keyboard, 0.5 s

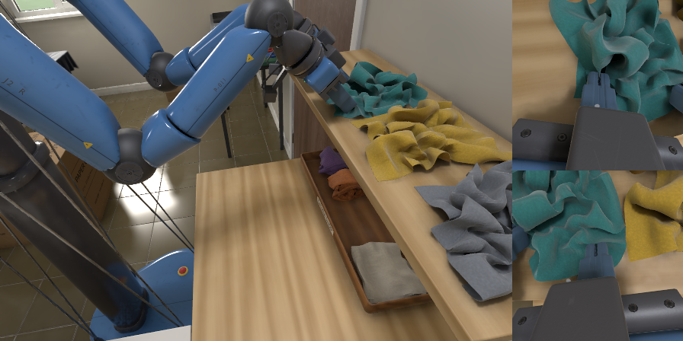R 157 268 504, 65 74 15, 23 0 -97, 2. L 175 268 615, 70 70 -14, -20 0 -98, 2. Base. Camera 668, -5 65 76, 100 8 0

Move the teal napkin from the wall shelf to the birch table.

R> a3 r10 s3 z3 L> a6 r11 w1 x2
